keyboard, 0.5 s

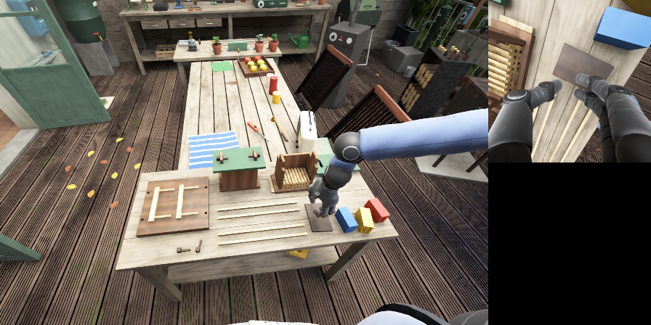R 297 772 472, 3 98 18, 41 15 -90, 23, tips 0 -25 177, 15 21 178, -15 20 178. Base. Camera 863, 0 73 68, 100 0 0

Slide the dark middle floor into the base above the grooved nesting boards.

> d6 f11 s4 k4 e11 j2 z89 thumb 0 -41 0 index 0 42 0 middle 0 43 0
